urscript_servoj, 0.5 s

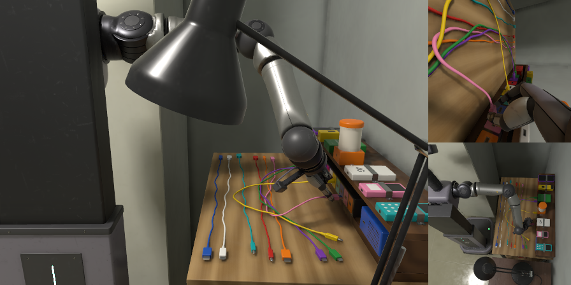R joints 134 86 -90 85 -61 85 -16, -49 -608 47, -2 -59 -81, 100 -3 0, 6, tips 13 26 104, 13 51 105, 6 38 53, -8 36 47. Torso joints 831. Base. Camera -808 -349 392, 96 1 -28, 0 -100 -1
servoj([2.3420, 1.5073, -1.5731, 1.4893, -1.0706, 1.4750, -0.2789])
rq_move(236)
set_thumb([0.013, 0.026, 0.104])
set_index([0.013, 0.051, 0.105])
set_middle([0.006, 0.038, 0.053])
set_ring([-0.008, 0.036, 0.047])
set_torso([0.831])
set_base([0.000, 0.000, 0.0000])

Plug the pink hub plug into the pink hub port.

servoj([2.3412, 1.5098, -1.5688, 1.4596, -1.0679, 1.4542, -0.2655])
rq_move(255)
set_thumb([0.014, 0.034, 0.102])
set_index([0.014, 0.043, 0.103])
